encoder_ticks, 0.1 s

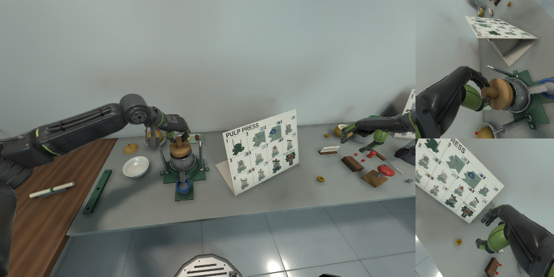R joints 92 89 -84 72 113 -71 -46, 424 -585 254, 0 0 -100, 90 44 0, 42, tips 15 18 124, 24 75 125, 6 75 126, -10 40 66, -21 39 60. L joints 86 40 -81 103 78 -58 -10, 527 76 236, 27 10 -96, -36 93 0, 20, tips 15 -29 124, 24 -64 125, 6 -65 125, -10 -43 56, -22 -42 51. Torso joints 450. Base. Camera 106 -10 625, 73 -6 -68, -8 -100 0
3096,3064,1095,2868,3339,1238,1525,42,15,18,124,24,75,125,6,75,126,-10,40,66,-21,39,60,3028,2506,1122,3217,2932,1392,1935,20,15,-29,124,24,-64,125,6,-65,125,-10,-43,56,-22,-42,51,450,0,0,2048

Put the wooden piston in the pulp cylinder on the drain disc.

3024,3068,1052,2848,3402,1330,1456,42,15,18,124,24,75,125,6,75,126,-10,40,66,-21,39,60,3029,2506,1122,3218,2933,1391,1935,6,15,-46,119,22,-55,122,7,-57,122,-10,-43,56,-21,-42,51,450,0,0,2048
